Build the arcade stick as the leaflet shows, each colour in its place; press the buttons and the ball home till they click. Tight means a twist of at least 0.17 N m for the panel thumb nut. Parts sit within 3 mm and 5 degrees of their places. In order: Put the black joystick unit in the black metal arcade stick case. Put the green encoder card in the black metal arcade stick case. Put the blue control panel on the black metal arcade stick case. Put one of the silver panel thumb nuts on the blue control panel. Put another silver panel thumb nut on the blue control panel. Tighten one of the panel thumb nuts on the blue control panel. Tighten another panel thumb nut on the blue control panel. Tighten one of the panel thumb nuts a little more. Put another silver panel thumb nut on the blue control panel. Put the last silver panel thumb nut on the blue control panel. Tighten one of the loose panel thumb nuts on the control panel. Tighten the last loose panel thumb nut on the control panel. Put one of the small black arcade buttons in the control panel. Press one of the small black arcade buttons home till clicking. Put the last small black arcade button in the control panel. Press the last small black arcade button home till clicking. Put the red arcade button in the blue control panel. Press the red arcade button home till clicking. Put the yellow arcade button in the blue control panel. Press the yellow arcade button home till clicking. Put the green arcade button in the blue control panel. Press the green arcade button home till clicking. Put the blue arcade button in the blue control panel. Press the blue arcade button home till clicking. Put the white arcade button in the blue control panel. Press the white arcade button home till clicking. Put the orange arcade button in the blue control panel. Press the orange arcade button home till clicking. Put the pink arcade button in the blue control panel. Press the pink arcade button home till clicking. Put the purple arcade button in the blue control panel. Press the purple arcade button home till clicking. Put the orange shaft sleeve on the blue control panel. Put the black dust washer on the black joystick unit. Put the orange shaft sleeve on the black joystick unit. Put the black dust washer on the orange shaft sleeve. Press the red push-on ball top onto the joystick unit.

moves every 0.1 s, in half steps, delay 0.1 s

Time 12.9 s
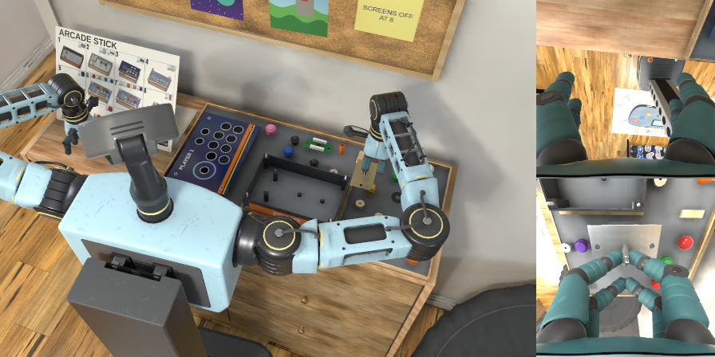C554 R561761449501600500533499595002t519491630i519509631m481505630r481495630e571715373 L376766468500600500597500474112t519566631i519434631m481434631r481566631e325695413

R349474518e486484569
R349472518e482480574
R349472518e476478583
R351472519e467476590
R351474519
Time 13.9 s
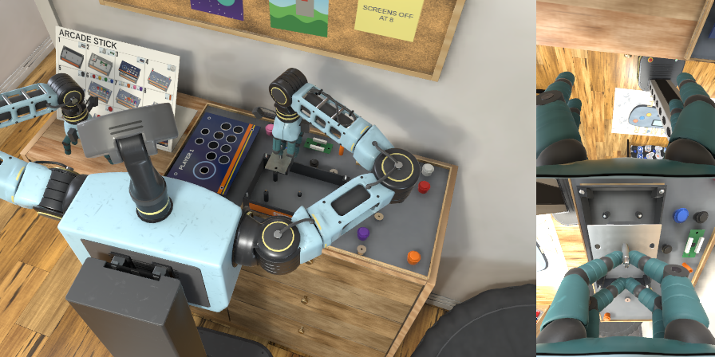C554 R507754457502600500534500594002t519491630i519509631m481505630r481495630e560709403 L376766468500600500597500474112t519566631i519434631m481434631r481566631e325695413

R482610499e497540510
R495590496e502530501
R499558496
hold
hold
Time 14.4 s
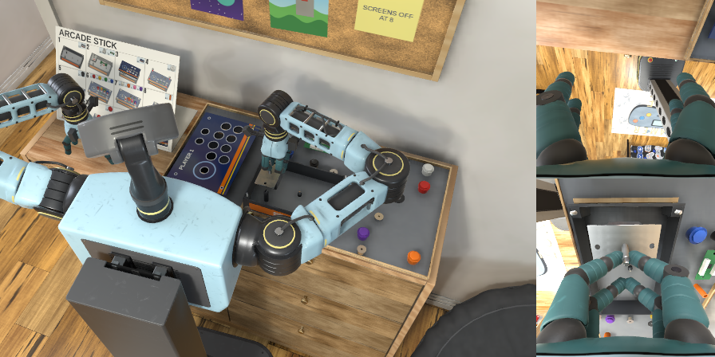C554 R501772458501600500534500594002t519491630i519509631m481505630r481495630e558715407 L376766468500600500597500474112t519566631i519434631m481434631r481566631e325695413

hold
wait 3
Rt500521488i500467477
R501498496
hold
hold
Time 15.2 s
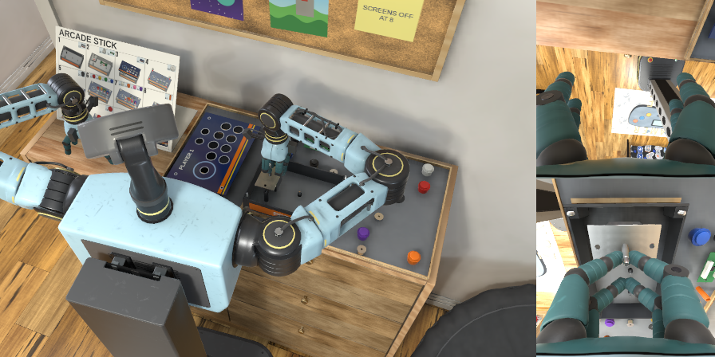C554 R501774458501600500534500594002t519491630i519509631m481505630r481495630e558716407 L376766468500600500597500474112t519566631i519434631m481434631r481566631e325695413

R503500497502500501500
R504500495506500502500
R504504495508500502500
R502508494
R501512496
R501514496
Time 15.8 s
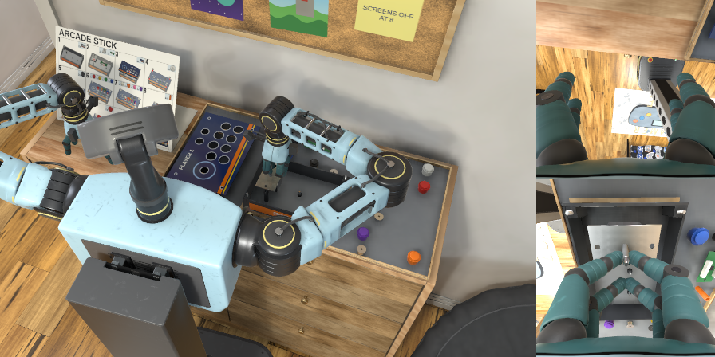C554 R502775457500600503534497594002t519491630i519509631m481505630r481495630e559716405 L376766468500600500597500475112t519566631i519434631m481434631r481566631e325695413

R501514496
R501514496
R501514498
R501514498
R501514498
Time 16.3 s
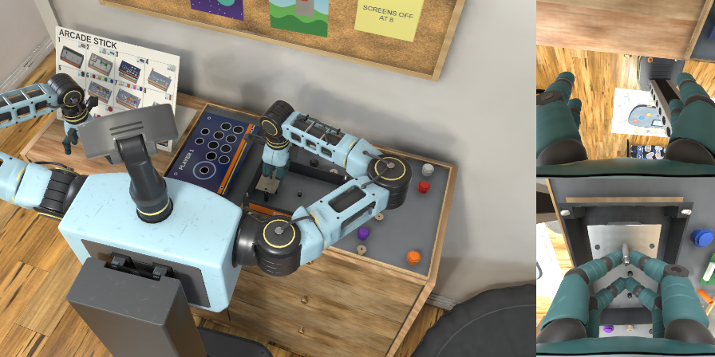C554 R502778457500600503534497594002t519491630i519509631m481505630r481495630e560718405 L376766468500600500597500475112t519566631i519434631m481434631r481566631e325695413

R501514498
R501514496
R501514496
R501498498
hold
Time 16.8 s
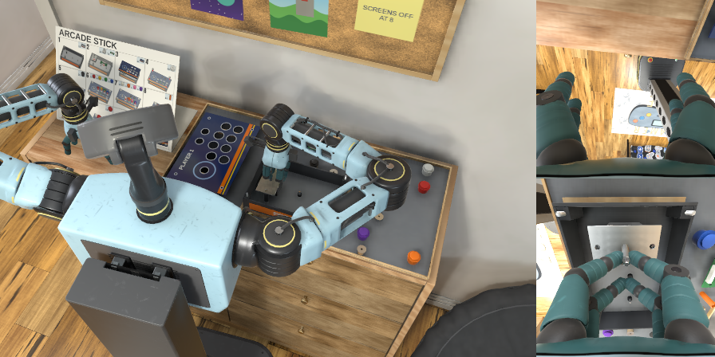C554 R502780457499600504534497594002t519492630i519509631m481505630r481495630e560719405 L376766468500600500597500474112t519566631i519434631m481434631r481566631e325695413

hold
hold
hold
hold
hold
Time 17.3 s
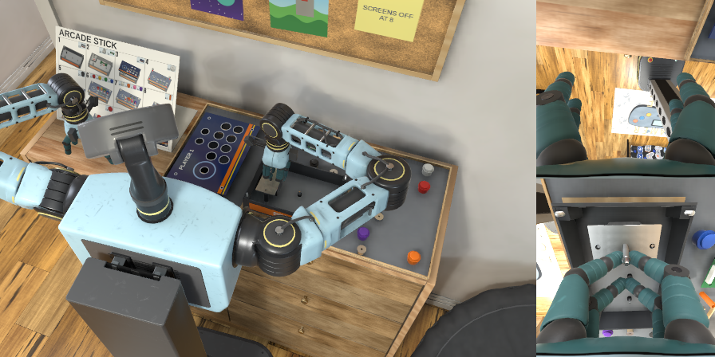C554 R502780458500600503534497594002t519492630i519510631m481505630r481495630e559719405 L376766468500600500597500474112t519566631i519434631m481434631r481566631e325695413

R501502496501500498500
R501508496
R501512496t500520489
R501514496
R501510496
hold
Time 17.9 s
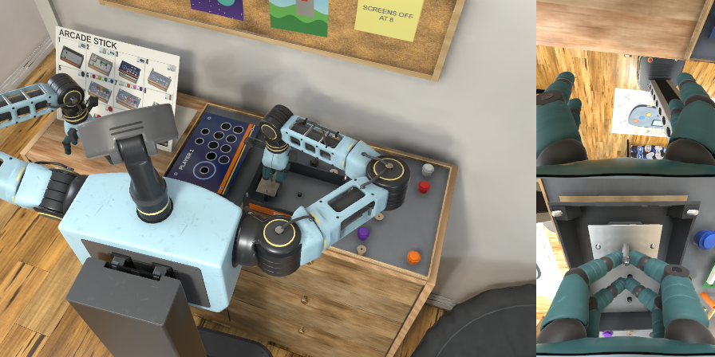C554 R502781457501600503534497594002t519492630i519510631m481505630r481495630e559719405 L376766468500600500597500475112t519566631i519434631m481434631r481566631e325695413

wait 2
Rt500519490i500468478m500473481r500527481
Rt500509496i500483492m500486493r500514493
Rt500499500i500501500m500501500r500499500
Rt500498500i500502500m500502500r500498500
Rt500496500i500504500m500504500r500496500
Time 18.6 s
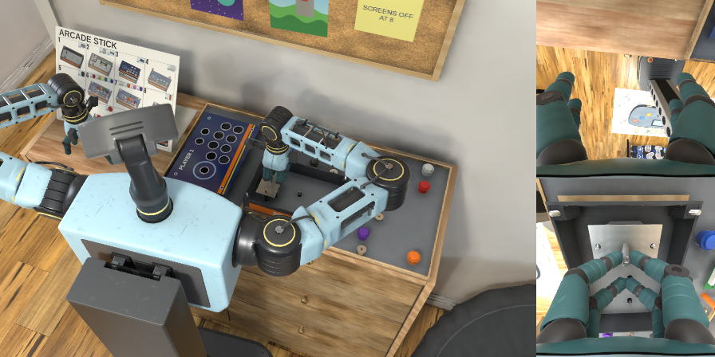C554 R502782457501600503534497594004t519491630i519511631m481506630r481494630e559719405 L376766468500600500597500475112t519566631i519434631m481434631r481566631e325695413

Rt500491500i500508499m500510500r500490500
Rt500492500i500508499m500510500r500490500
Ri500505500m500508501r500491501
Rt500498501m500505501
Ri500500501
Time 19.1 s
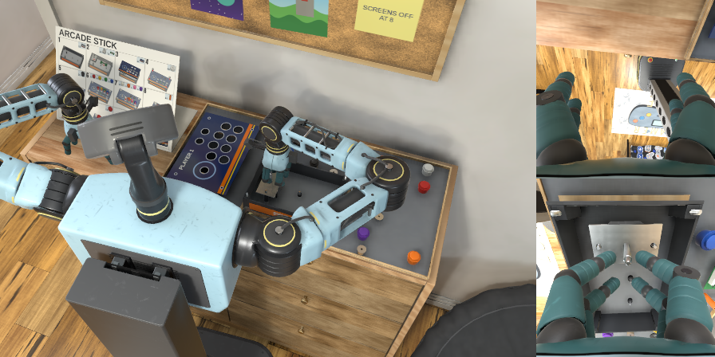C554 R502782457501600503534497594022t519481630i519520631m481516630r481484630e559720405 L376766468500600500597500474112t519566631i519434631m481434631r481566631e325695413

Ri500499500
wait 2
R501482498t500498500i500502500m500503500r500497500
R501462498
R501434498
R505416504t500495500i500505500m500505500r500495500
